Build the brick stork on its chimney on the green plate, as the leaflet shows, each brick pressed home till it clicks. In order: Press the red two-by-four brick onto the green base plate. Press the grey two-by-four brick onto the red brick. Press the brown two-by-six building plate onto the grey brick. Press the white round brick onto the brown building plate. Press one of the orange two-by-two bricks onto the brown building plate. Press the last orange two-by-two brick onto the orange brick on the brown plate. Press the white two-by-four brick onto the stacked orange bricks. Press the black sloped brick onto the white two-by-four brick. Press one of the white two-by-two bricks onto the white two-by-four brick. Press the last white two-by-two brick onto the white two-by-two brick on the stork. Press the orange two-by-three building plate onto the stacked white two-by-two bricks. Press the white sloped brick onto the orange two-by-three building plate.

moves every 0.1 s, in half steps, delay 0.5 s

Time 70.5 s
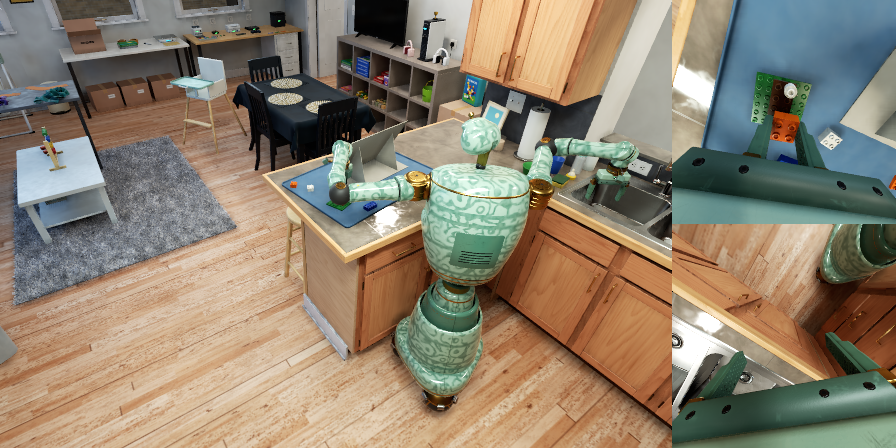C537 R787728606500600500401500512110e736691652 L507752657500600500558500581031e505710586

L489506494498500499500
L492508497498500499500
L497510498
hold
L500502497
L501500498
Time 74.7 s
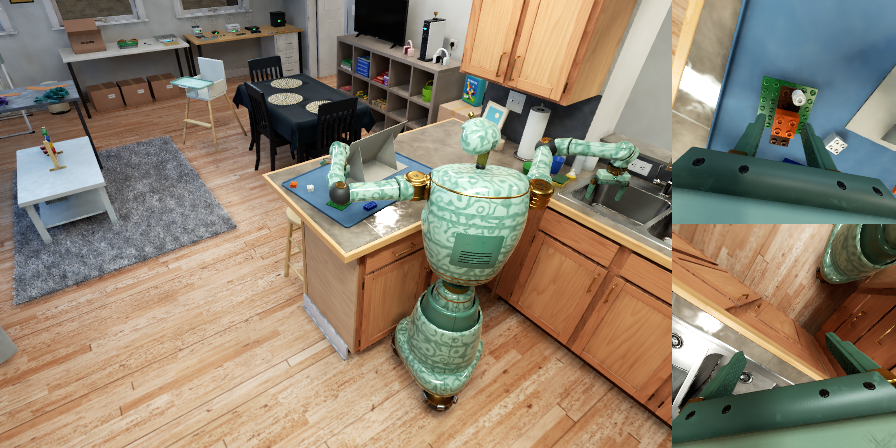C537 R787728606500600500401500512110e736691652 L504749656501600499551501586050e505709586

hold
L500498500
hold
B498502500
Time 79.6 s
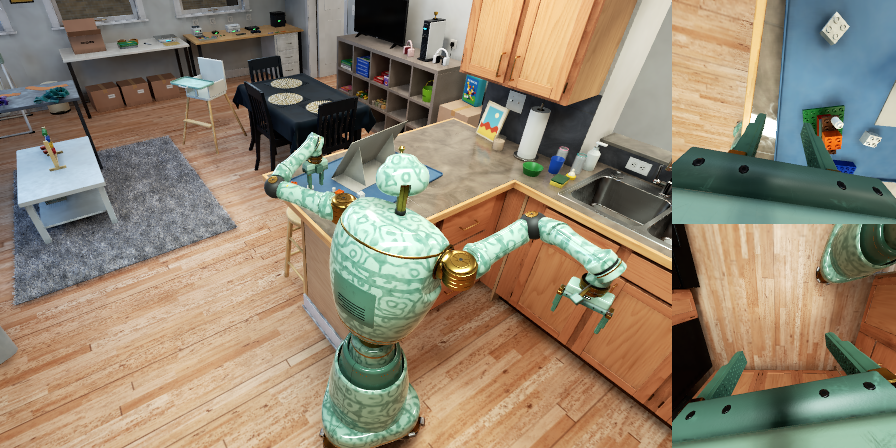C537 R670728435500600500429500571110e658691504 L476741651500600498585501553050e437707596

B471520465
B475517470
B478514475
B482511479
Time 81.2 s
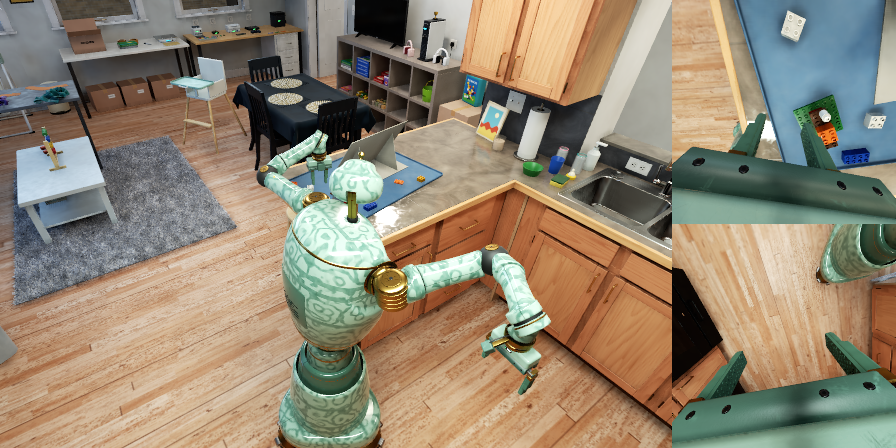C537 R610728398500600500450500587110e617691467 L480741658500600498596501529050e428707614

L429534587502420501500e517516516
L426536590502418501500e525516522
L426536590502420501500e533508528
L429532585503426503500e543500533
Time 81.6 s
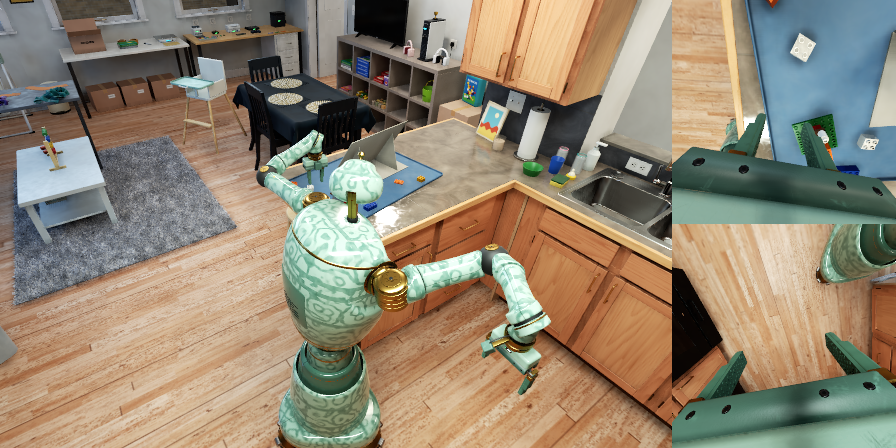C537 R610728398500600500450500587110e617691467 L472745667500600498586501551050e428708615

L439528576503436503500e552496537
L454522557502462501500
L469514538502486501500
L483506520
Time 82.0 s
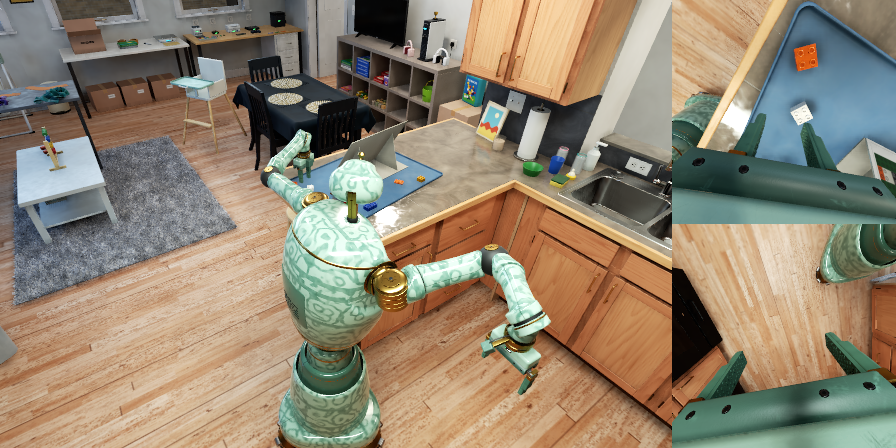C537 R610728398500600500450500587110e617691467 L457753686501600498543501590050e433710619

hold
hold
hold
hold
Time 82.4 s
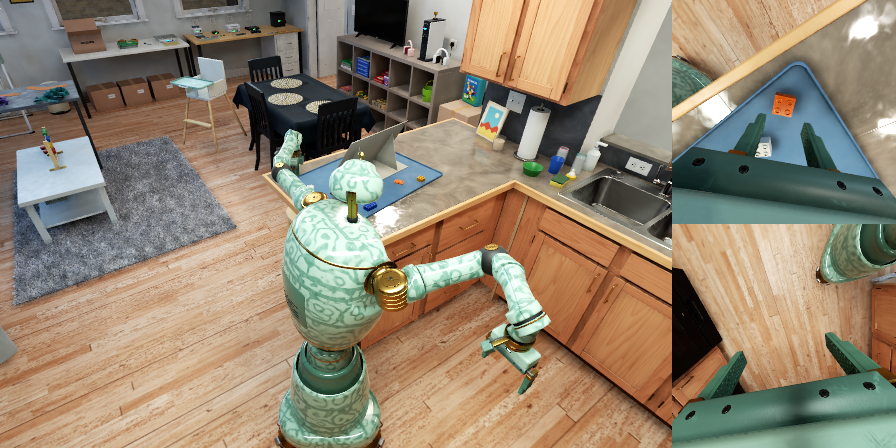C537 R610728398500600500450500587110e617691467 L446758699500600499513501599050e444709627

hold
hold
hold
hold
L502498499
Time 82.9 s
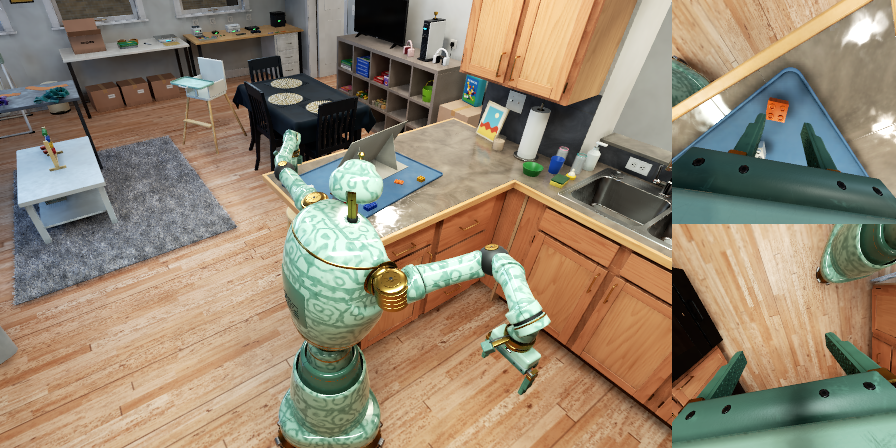C537 R610728398500600500450500587110e617692467 L446758699500600500514500599050e445708627

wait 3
L496506495
L494512487
L491522484
L494530485
L495534491
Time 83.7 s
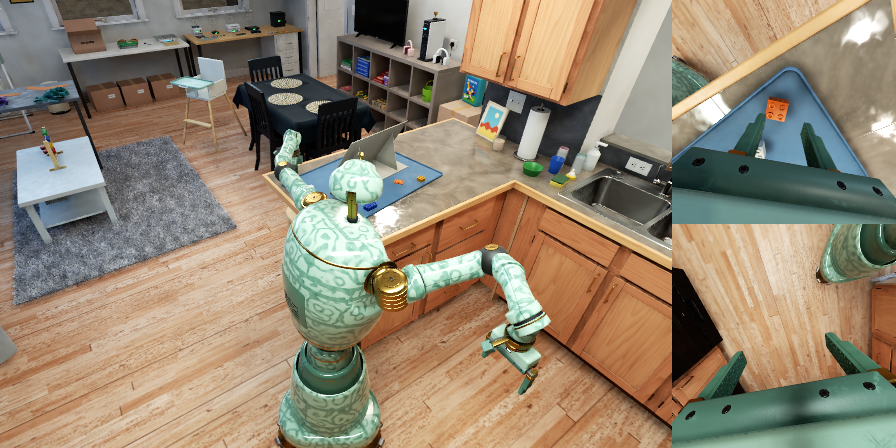C537 R610728398500600500450500587110e617692467 L446758699500600500514500599050e445708627

L499532496499498498500
L500524500
L500516500
hold
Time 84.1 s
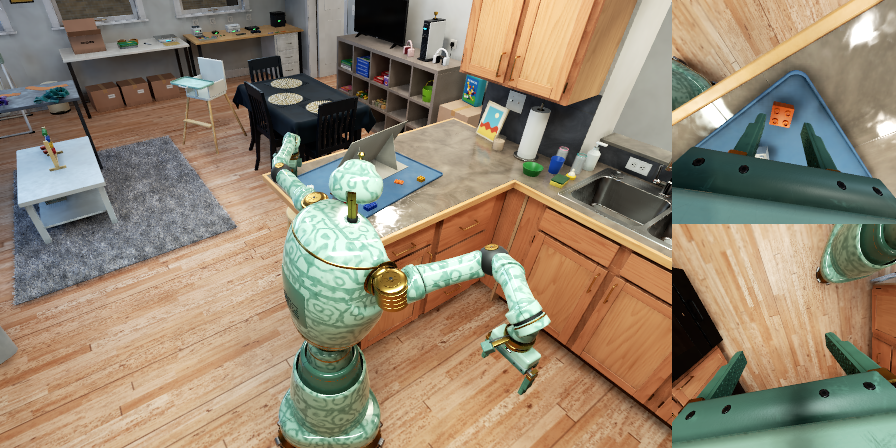C537 R610728398500600500450500587110e617692467 L445764696500600500514500599050e440710624

hold
hold
L500500500500500500460
L500500500500500500460
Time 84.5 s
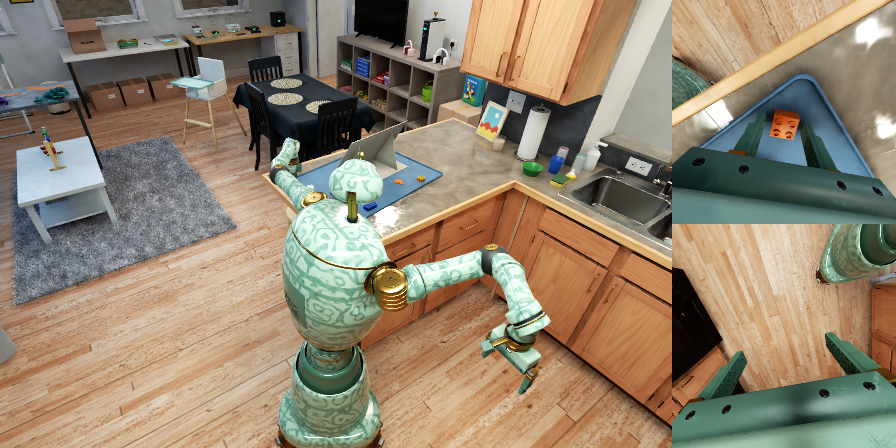C537 R610728398500600500450500587110e617691467 L444768696500600500513500599050e440711624

L499500498500500500468
hold
L498490501
L500474500
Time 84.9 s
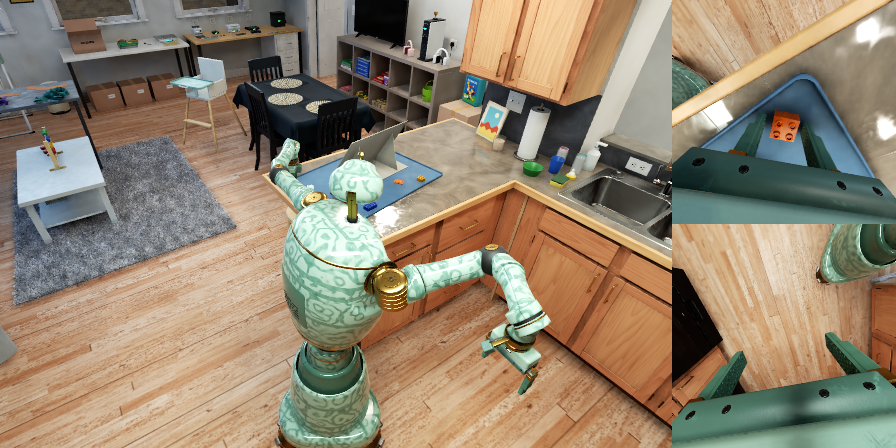C537 R610728398500600500450500587110e617691467 L444769696500600500513500599032e440711624

L510458493500502500500
L524446483500504500500
L545442468500508500500
L570446455500516500500e477502486
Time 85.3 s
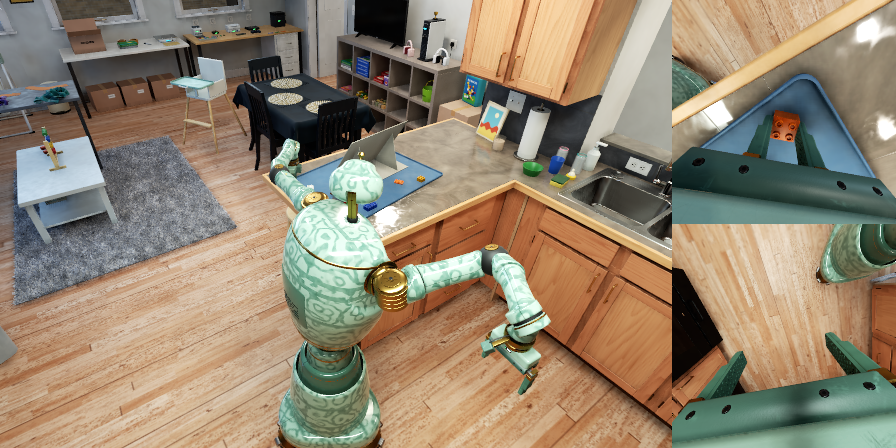C537 R610728398500600500450500587110e617692467 L444767696500600500513500599031e440711624

L588456445498520501500e483506486
L595466439498522501500
L596472437498524501500
L596474437498524499500
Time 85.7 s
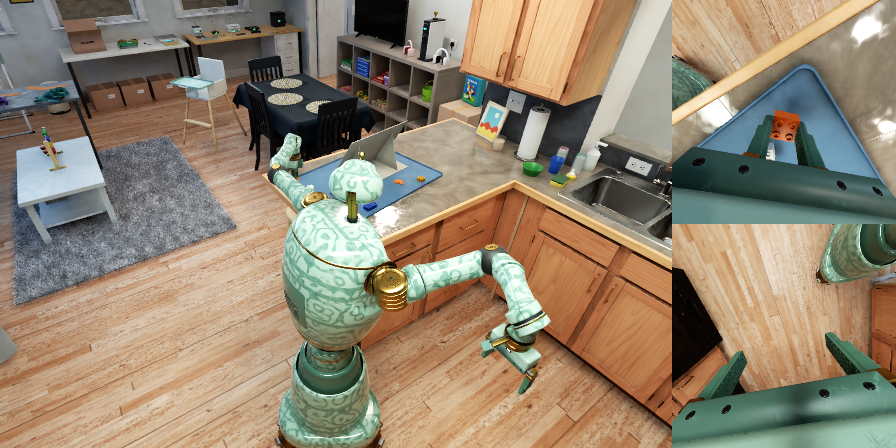C537 R610728398500600500450500587110e617692467 L450757692500600500516500599031e436709622

L599476438498522499500
L599476438499522498500
L598478436499524498500
L596480437498524499500
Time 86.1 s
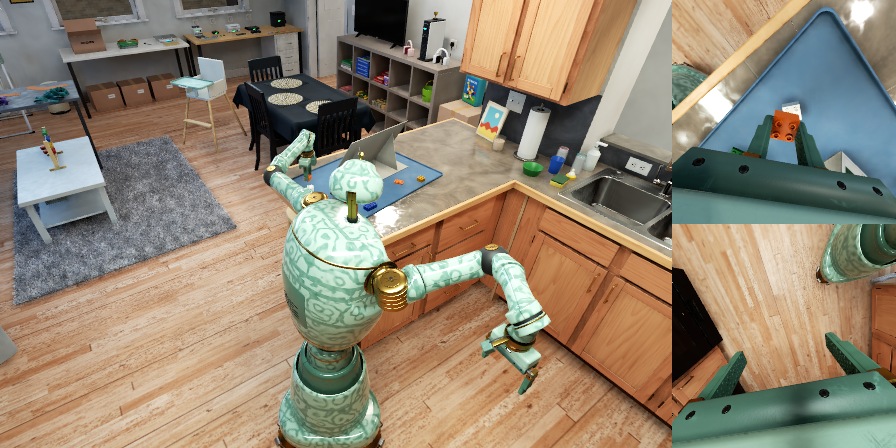C537 R610728398500600500450500587110e617692467 L469749681499600501531500595031e434710620

L588486443498522501500
L576494453498518501500
L553508466498512499500
L528520482
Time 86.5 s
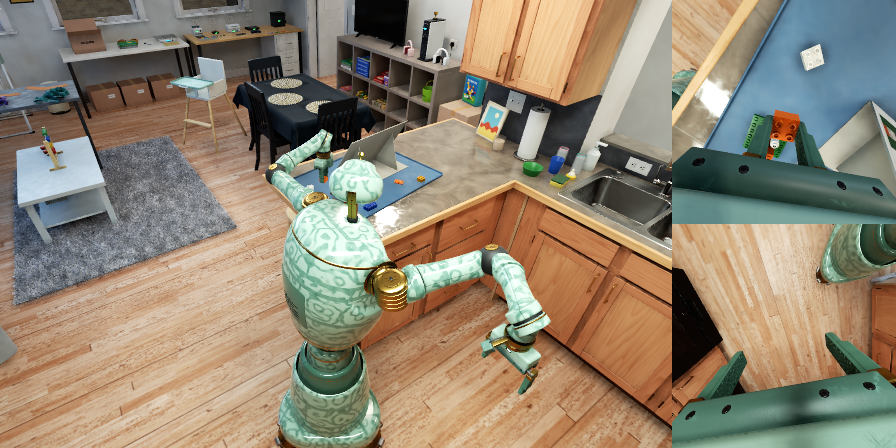C537 R610728398500600500450500587110e617692467 L490744668500600501547499588031e437708622

L510520493
L501510498
hold
hold
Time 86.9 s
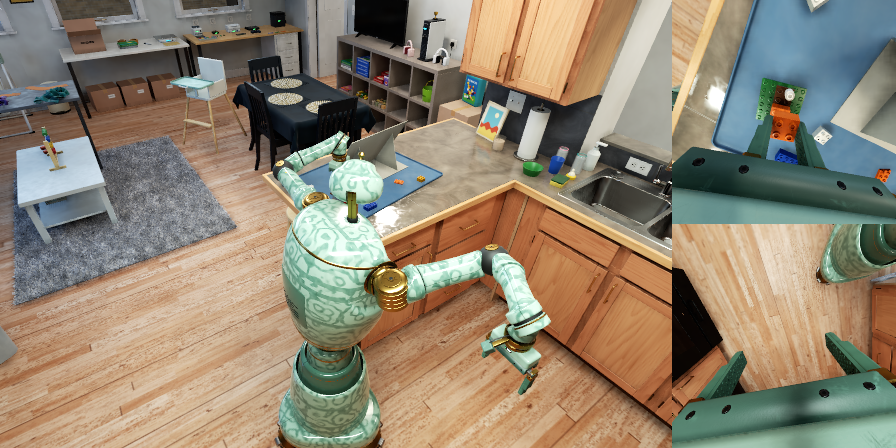C537 R610728398500600500450500587110e617692467 L506743658499600500558500582031e444707627

hold
L500500500
hold
hold
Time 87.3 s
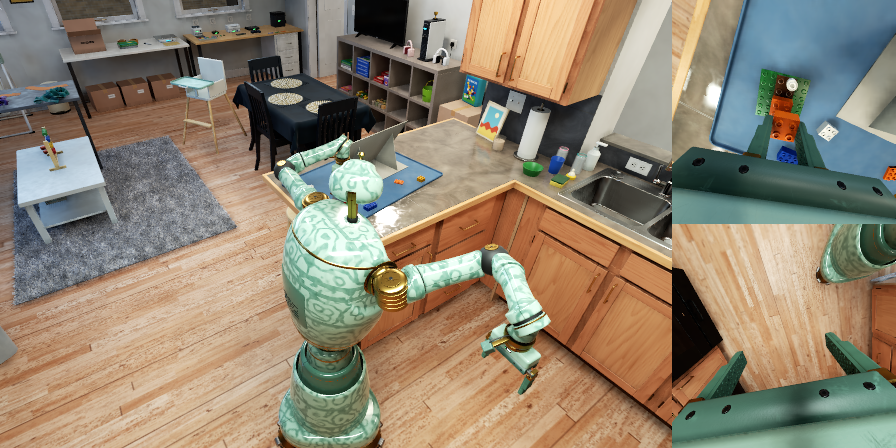C537 R610728398500600500450500587110e617692467 L508746657500600500558500581031e444707627

hold
L493504498
L489510497
L487514498498500499500
L487514499
L492512500
L496510499
L498506499
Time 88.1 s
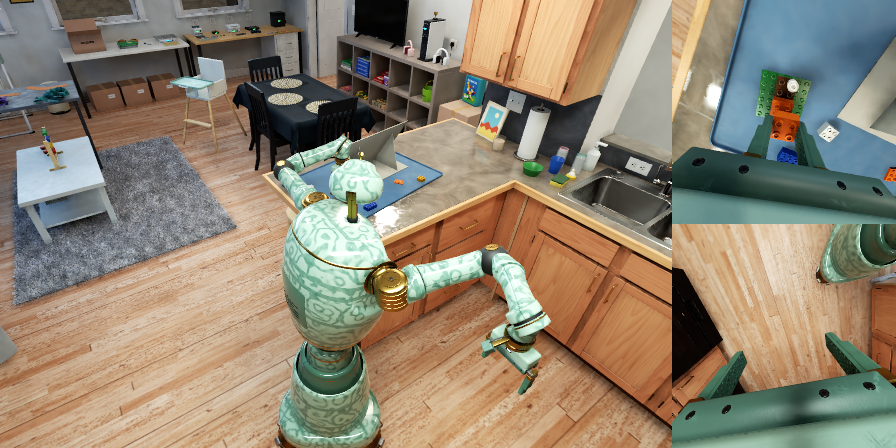C537 R610728398500600500450500587110e617692467 L506747657500600500558500581031e443707626

L499502496
L502500499
L504500501
L501500504
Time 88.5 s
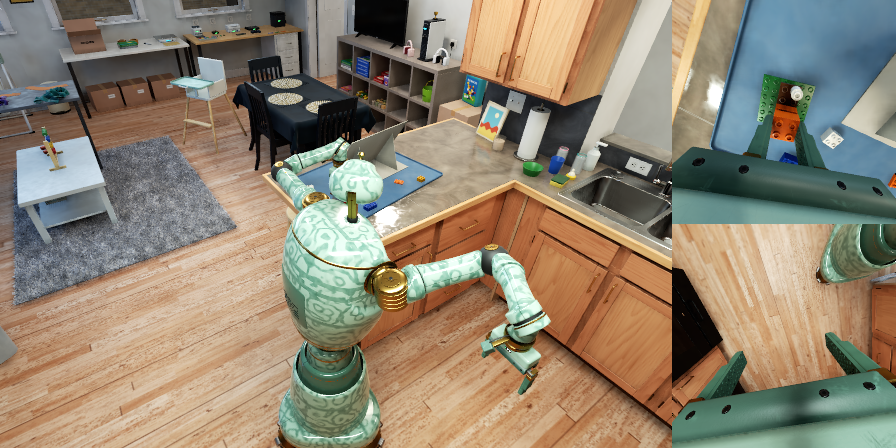C537 R610728398500600500450500587110e617692467 L505750657501600499558501581031e441708625

L494500502
L496500499
L501502496
L504502499
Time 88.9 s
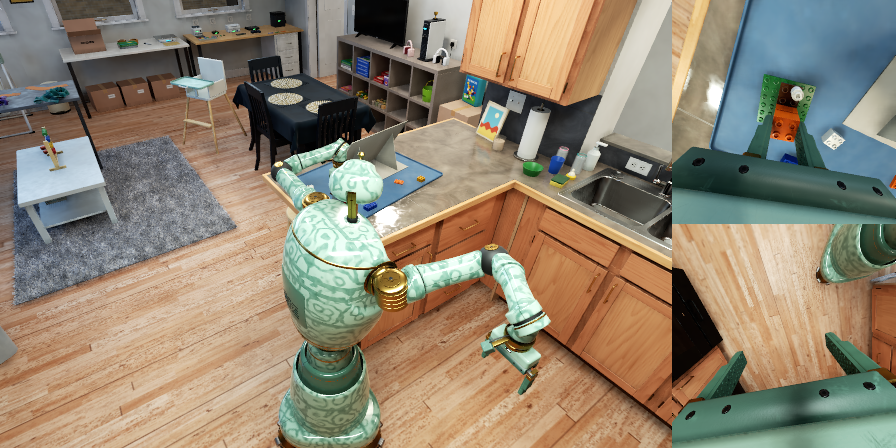C537 R610728398500600500450500587110e617692467 L505750657501600499558501581031e442708625

L503502503
L501502502
Re498500501 L500504500e498508499
L499510498
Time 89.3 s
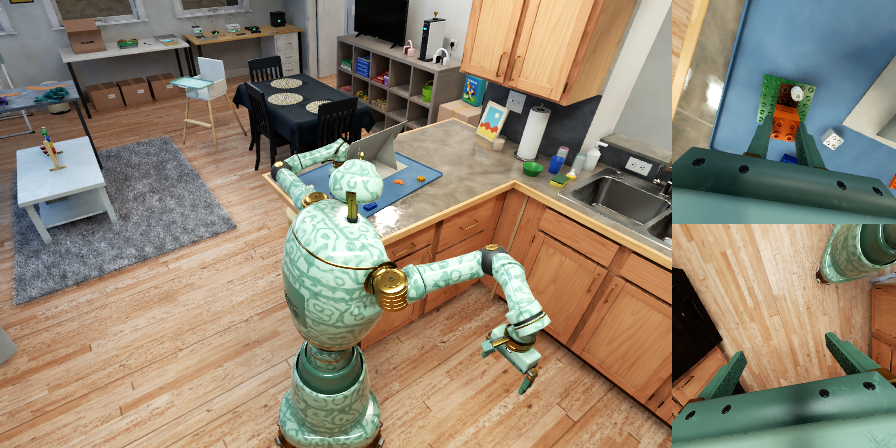C537 R610728398500600500450500587110e617692467 L505750657501600499558500581031e441708625

L499516498
L499520498
L500518500
hold
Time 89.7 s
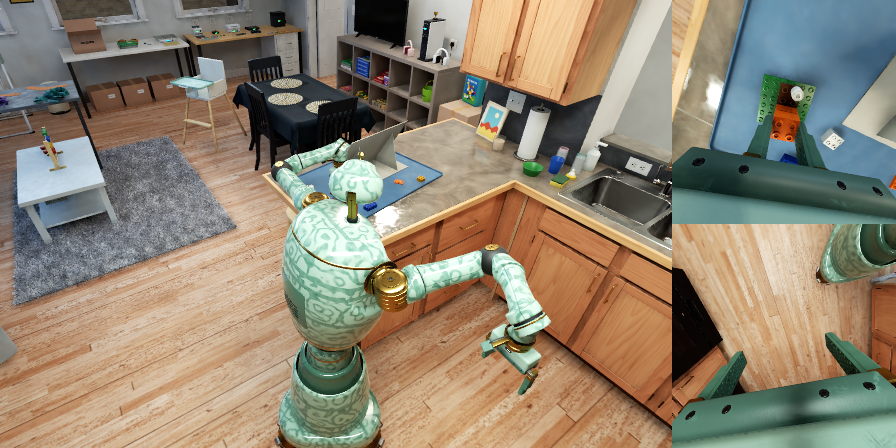C537 R610728398500600500450500587110e617691467 L505750657501600499558501581031e442708625

hold
L500510500
L500502500
hold
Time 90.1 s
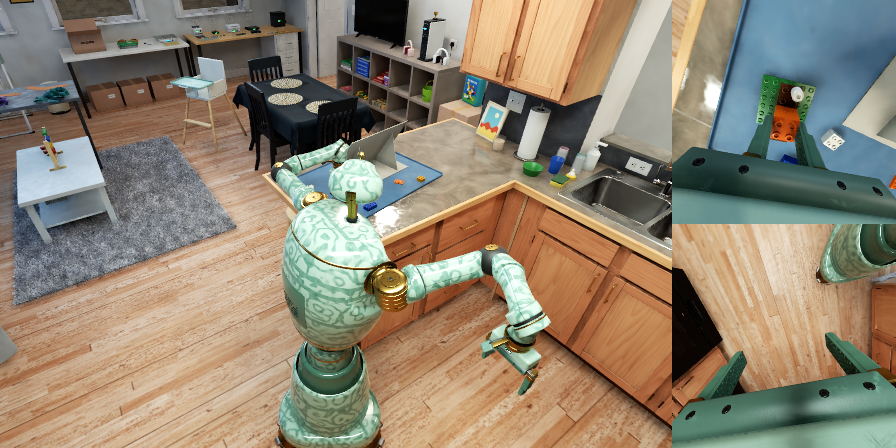C537 R610728398500600500450500587110e617691467 L505751657501600500558500581031e441709625

hold
L499502498
hold
L499500498500500500519
hold
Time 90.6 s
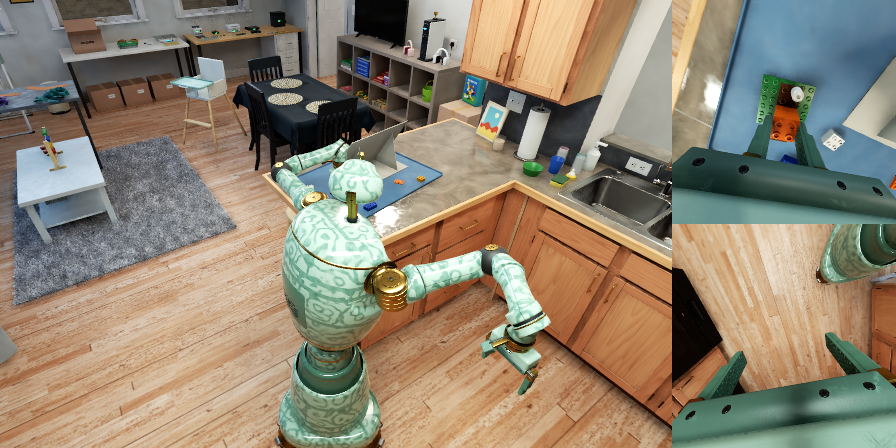C537 R610728398500600500450500587110e617691467 L505751657501600499558501581031e441709625

hold
L500500500
L500498500
L500480500
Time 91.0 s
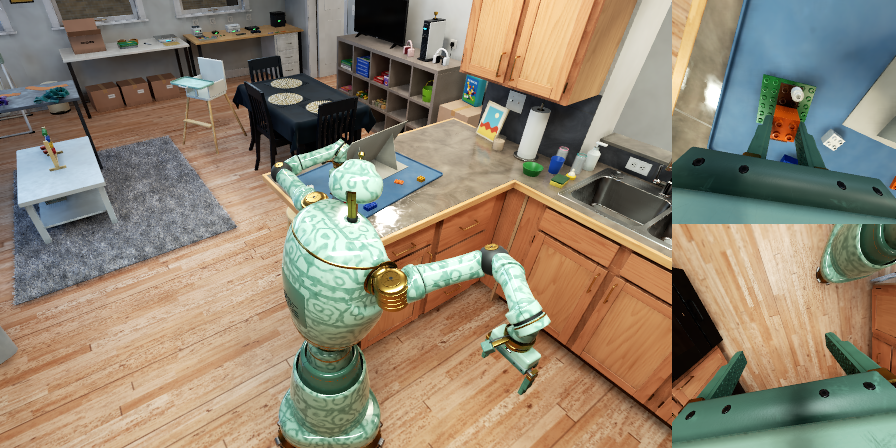C537 R610728398500600500450500587110e617691467 L505751657501600499558500581036e441709625

L496462499
L479450500500492500500
L458448500500480500500
L427464498498470501500
L397486496498462501500
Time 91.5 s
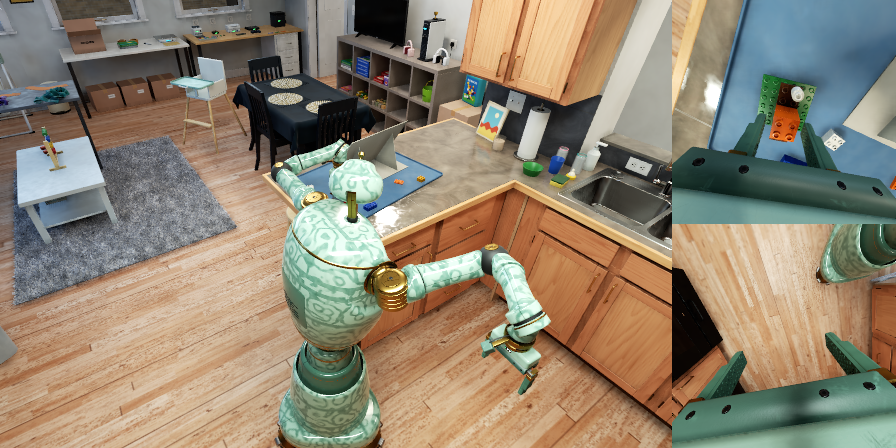C537 R610728398500600500450500587110e617691467 L505750657501600499558500581050e441708625

L378502496500458500500e417490430
L374512497500456500500e422486425
L380514497501458502500e436498429
L391516498501464502500
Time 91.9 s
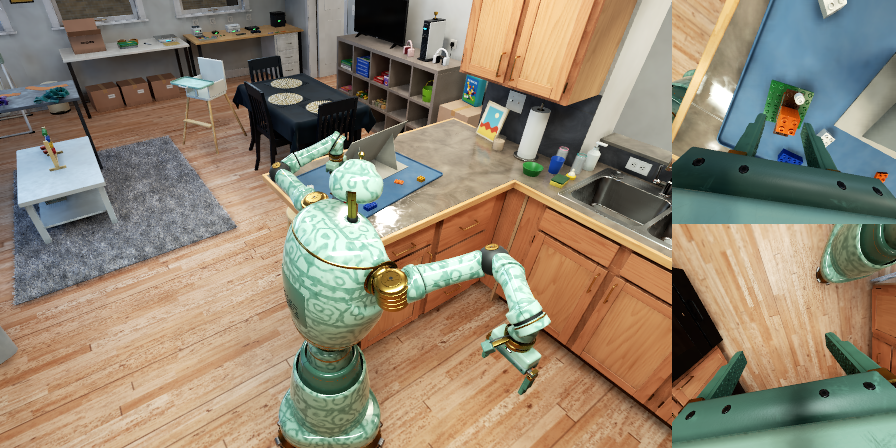C537 R610728398500600500450500587110e617691467 L496740657501600499547501588050e437708622

L416514497500476500500
L445508497
L473504500
hold
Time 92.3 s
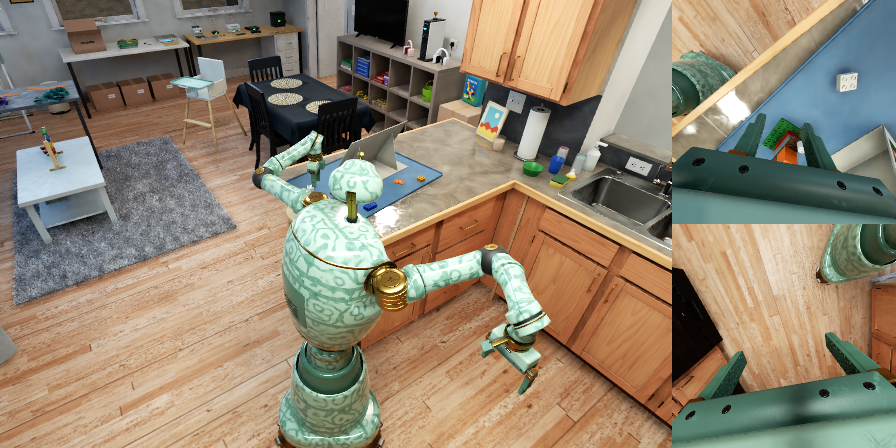C537 R610728398500600500450500587110e617691467 L470742656502600499517500599050e421708607

L500500500
hold
hold
B499501499
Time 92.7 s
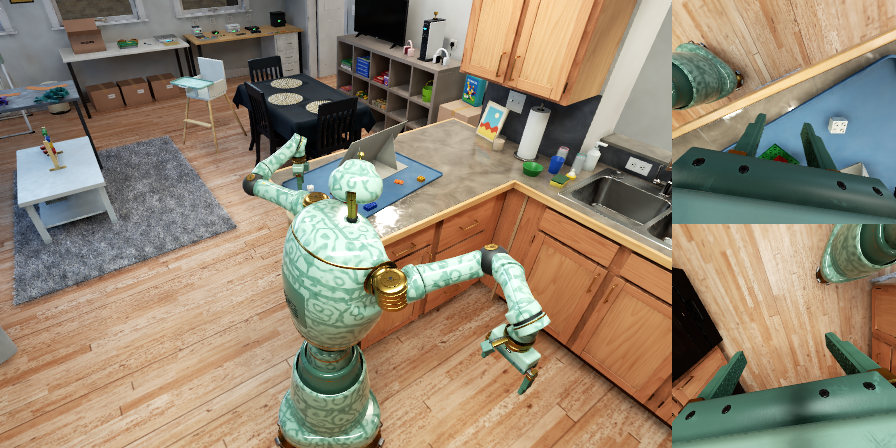C537 R610728398500600500450500587110e617691467 L457744655502600499506500600050e415708599

B498503498
B496506496
B495508495
B493510494
B492512492
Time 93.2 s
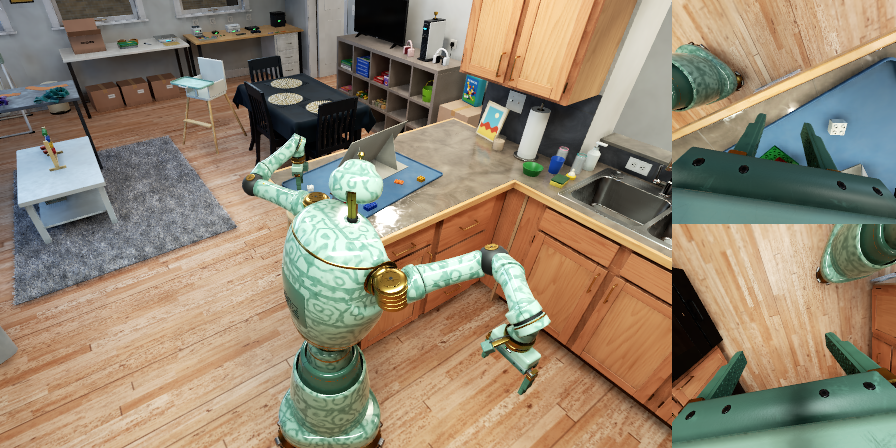C537 R609728398500600500450500587110e616691467 L457744655502600499507500600050e415708599

B490515490
B489517489
B487519488
B486521487
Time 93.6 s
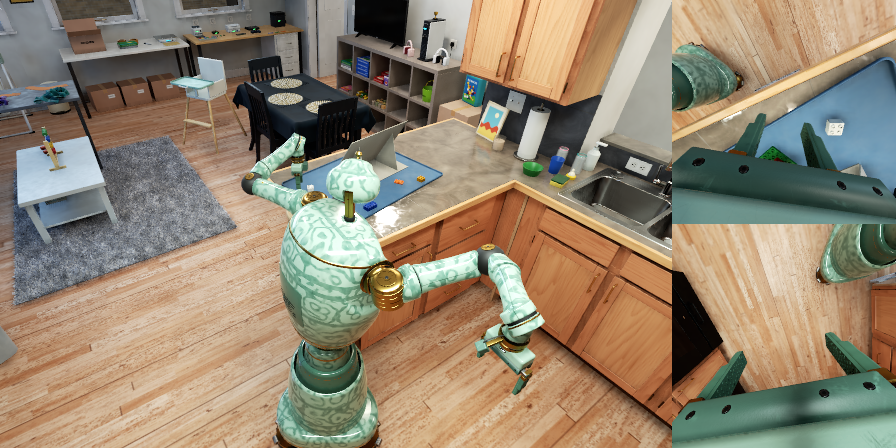C537 R604728398500600500452500588110e613691467 L456744658501600499508500600050e413708602

B485523485
B484525484
B482527483
B481528482
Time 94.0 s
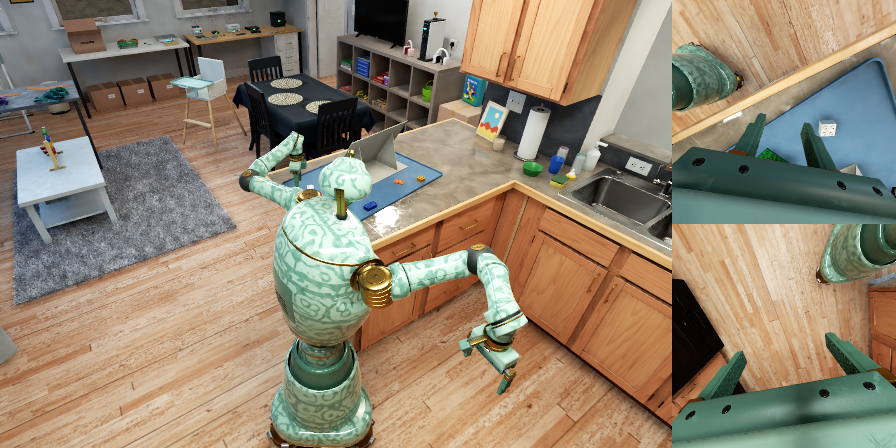C537 R594728399500600500454500589110e604691467 L453744663502600499511500599050e409708609

B480530480
B479532479
B478534479
B477535478
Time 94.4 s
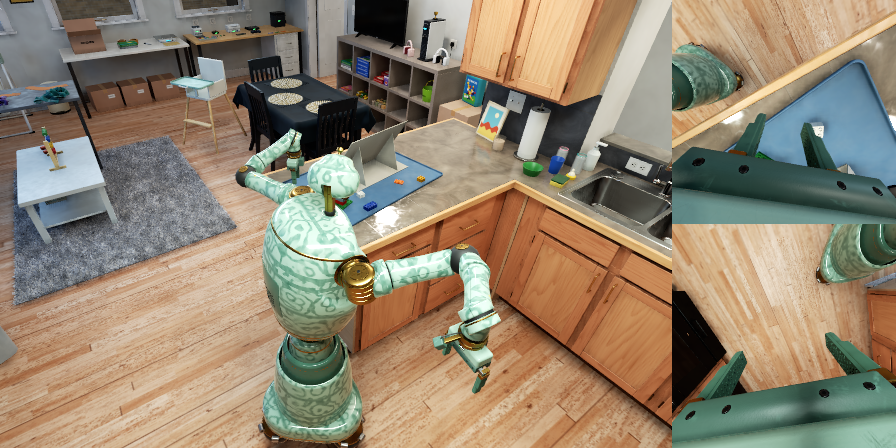C537 R578728400500600500459500591110e591691468 L450744670501600499516500599050e403708619

B476536477
B475537476
B475539475
B474540475
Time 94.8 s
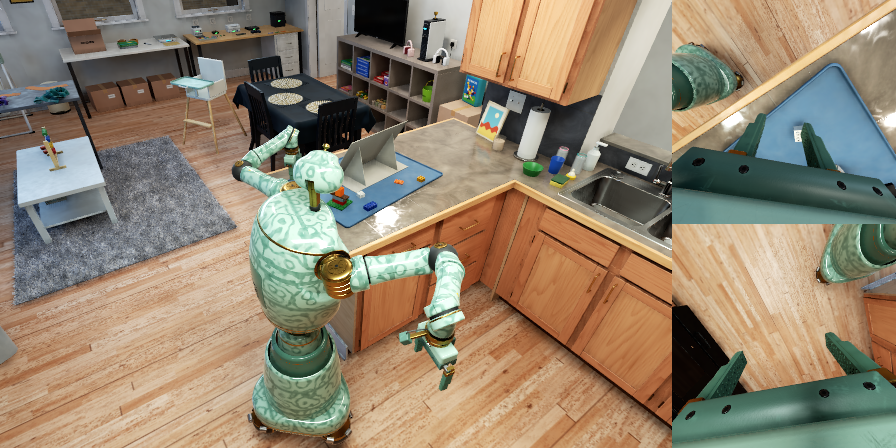C537 R558728403500600500464500593110e575691470 L446744680501600499522500598050e397708632

B474541474
B473542474
B473542473
B472542473
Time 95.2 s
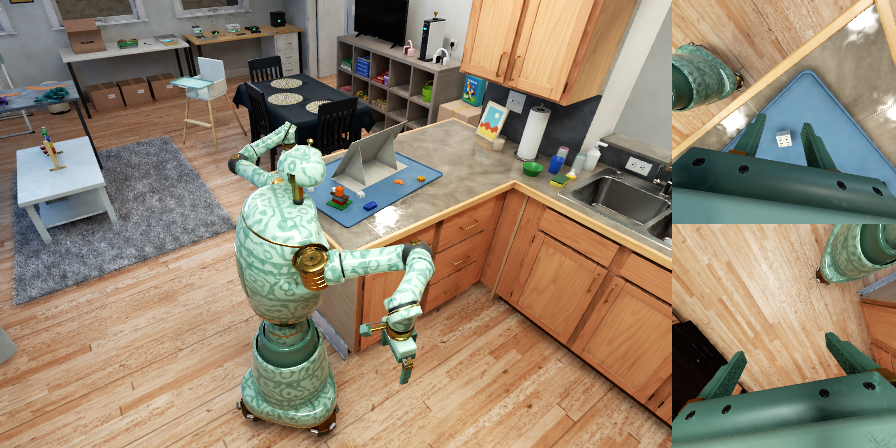C537 R533728407500600500471500596110e556691473 L443744692501600499529500596050e390708647

B472543472
B472544472
B472543472
B472543473
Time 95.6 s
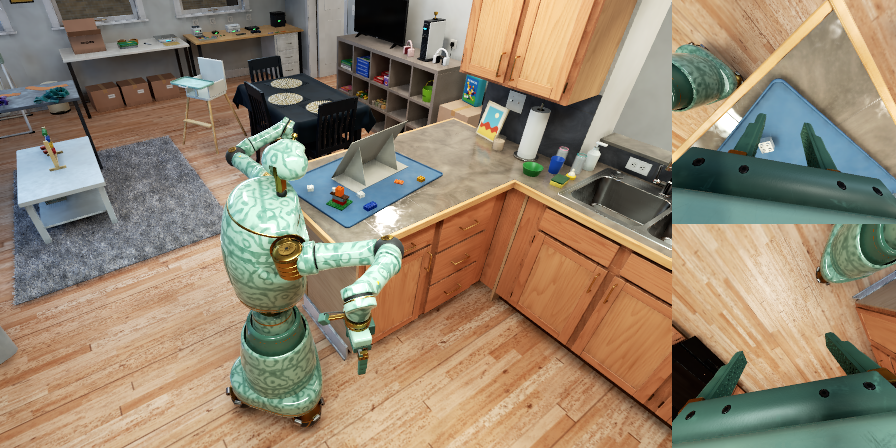C537 R508728415500600500479500598110e535691479 L440744706501600499536500593050e383708665

B472543473
B472543473
B472543473
B472543473
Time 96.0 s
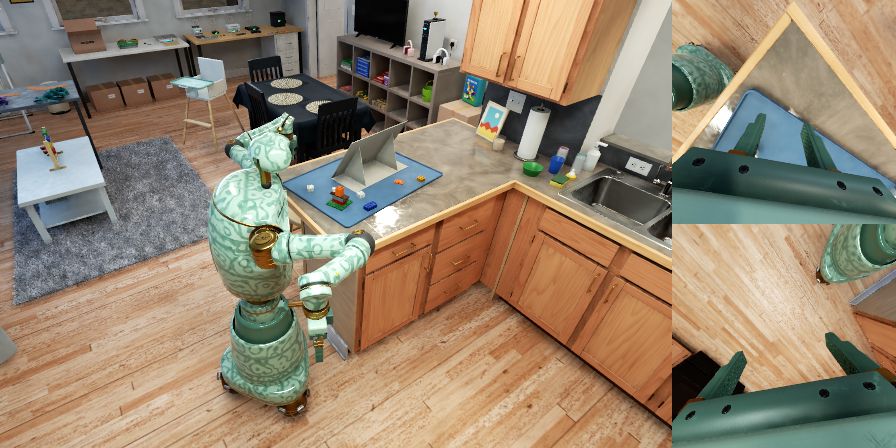C537 R481728425500600500487500599110e514691486 L438744721501600499544501590050e378708685

B473542473
B474541474
B474540474
B474539475
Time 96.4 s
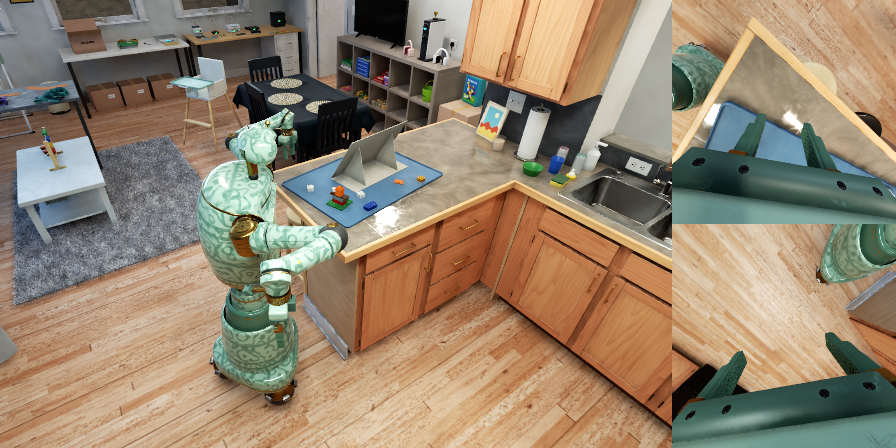C537 R453728438500600500496500600110e494691495 L437744737501600499552500585050e375708704

B475538476
B476537477
B477536477
B478534478
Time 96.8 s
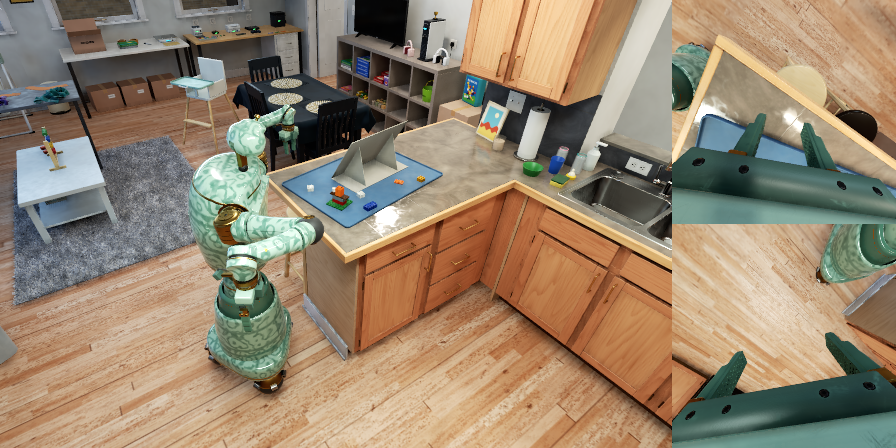C537 R433728450500600500503500600110e475691505 L438744749501600499558501582050e373708723

B479532479
B479531480
B480529481
B482527483
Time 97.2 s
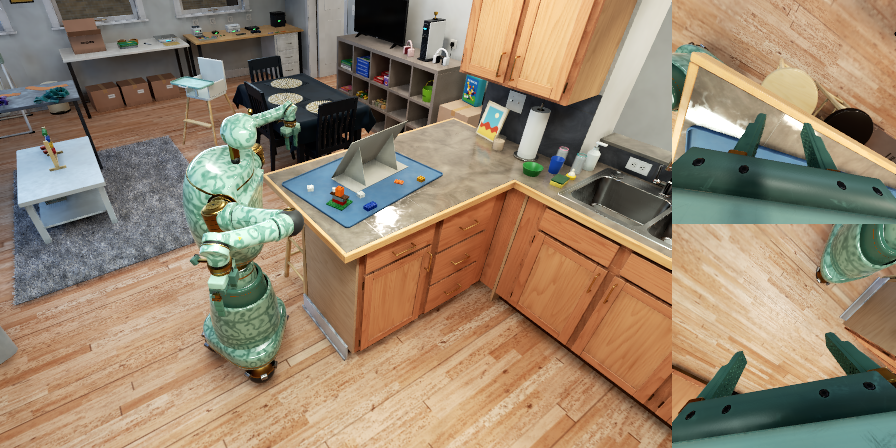C537 R411728465500600500511500599110e459691516 L439744763501600499564501577050e373708740

B483526484
B484524485
B486522486
B487519487
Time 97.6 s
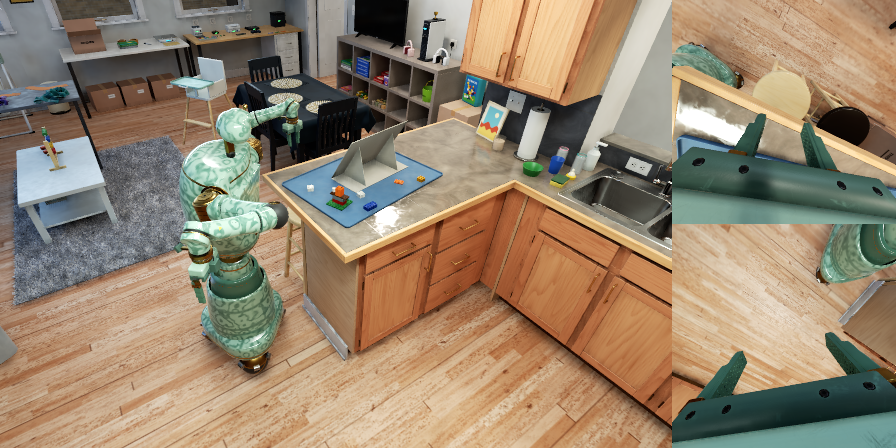C537 R397728476500600500516500599110e445691525 L441744772501600499568500573050e373708755

B488517488
B490515490
B492514492
B493511493
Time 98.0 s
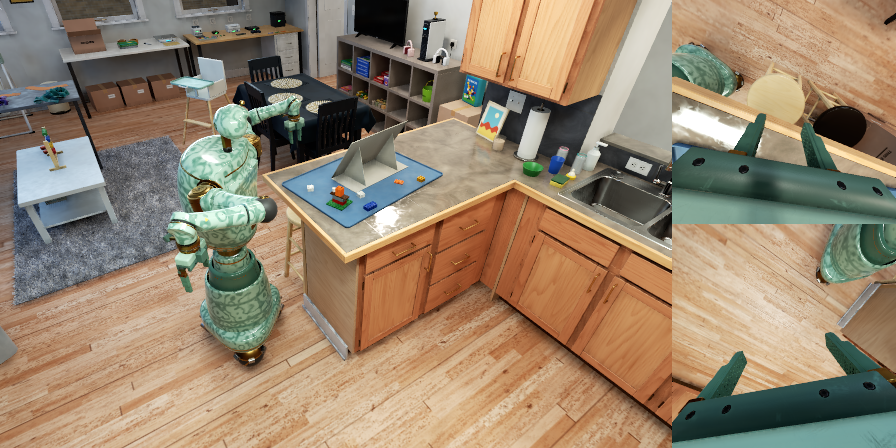C537 R384728488500600500521500598110e436691533 L443744781501600498572500570050e374708766

B494509495
B495506496
B497504497
hold
